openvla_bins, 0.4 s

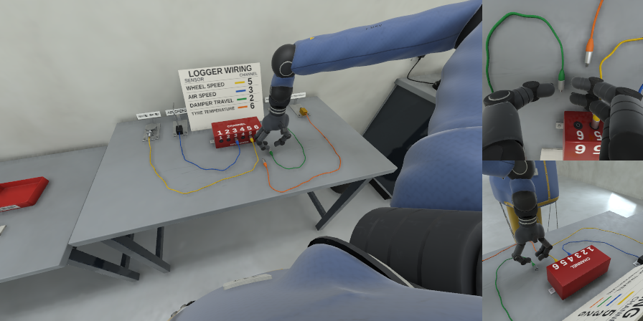R 139 -67 782, 0 67 74, -97 17 -15, 25, tips 0 -25 159, 15 23 160, -15 23 160. Camera 1435, 0 -67 -74

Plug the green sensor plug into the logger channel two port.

130 146 142 128 127 127 42 128 128 128 128 128 128 128 128 128
